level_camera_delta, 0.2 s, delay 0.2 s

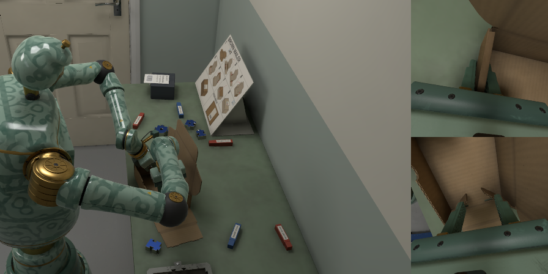R -30 1174 1164, 12 99 5, 92 -13 37, 55. L -86 1225 1339, 53 82 22, 39 -1 -92, 14. Base. Camera 1245, 5 62 78, 100 -8 0

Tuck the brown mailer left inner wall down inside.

R501509498500500500501 L500505506505500498500 B500500500
